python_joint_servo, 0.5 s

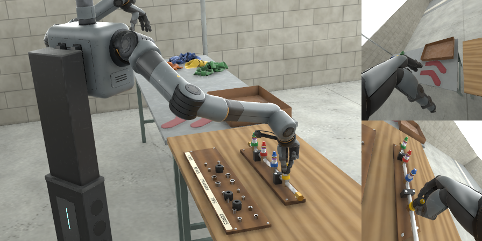R joints -26 59 12 84 90 -44 -44, 358 -624 103, -2 -1 -100, 98 18 -2, 22, tips 16 28 123, 25 68 124, 6 66 124, -13 41 63. L joints 48 66 -20 123 63 -98 51, 560 230 531, 0 0 -100, -100 0 0, 96, tips 17 13 122, 29 -106 123, 6 -107 125, -18 -107 121. Torso joints 876. Base. Camera -1036 -1279 841, 73 59 -34, 61 -79 -7
right.servo_j([-0.456, 1.036, 0.211, 1.464, 1.564, -0.762, -0.769])
right.gripper.move(0.022)
right.move_thumb(0.016, 0.028, 0.123)
right.move_index(0.025, 0.068, 0.124)
right.move_middle(0.006, 0.066, 0.124)
right.move_ring(-0.013, 0.041, 0.063)
left.servo_j([0.841, 1.159, -0.341, 2.151, 1.103, -1.703, 0.896])
left.gripper.move(0.096)
left.move_thumb(0.017, 0.013, 0.122)
left.move_index(0.029, -0.106, 0.123)
left.move_middle(0.006, -0.107, 0.125)
left.move_ring(-0.018, -0.107, 0.121)
torso.move(0.876)
base.move(0.000, 0.000, 0.000)

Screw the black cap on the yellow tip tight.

right.servo_j([-0.461, 0.687, 0.262, 1.677, 0.468, -0.799, 0.489])
right.gripper.move(0.008)
right.move_thumb(0.019, 0.046, 0.117)
right.move_index(0.024, 0.057, 0.121)
right.move_middle(0.006, 0.056, 0.121)
right.move_ring(-0.013, 0.042, 0.057)
left.servo_j([0.843, 1.158, -0.343, 2.146, 1.102, -1.701, 0.893])
base.move(0.000, 0.000, -0.001)
